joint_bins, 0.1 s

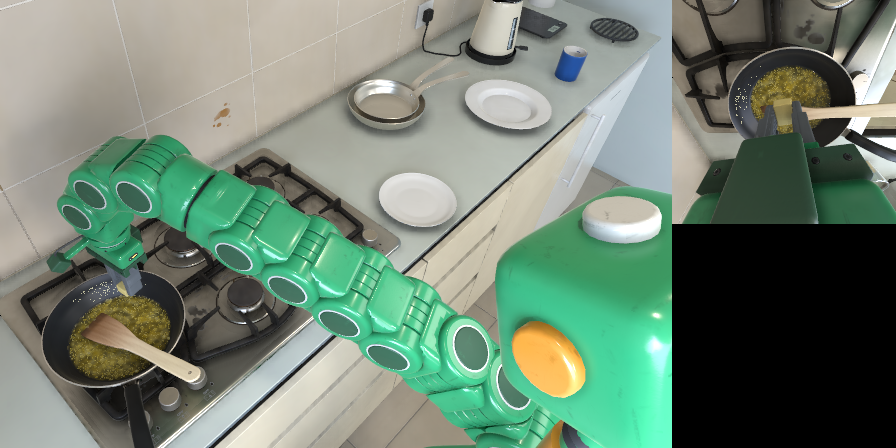R joints -56 20 -5 4 6 35 102, 385 709 1065, 0 1 -100, -57 -82 -1, 24. Camera -216 387 1866, 68 -6 -73, -3 -100 5

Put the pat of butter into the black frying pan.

128 127 127 131 129 124 128 62
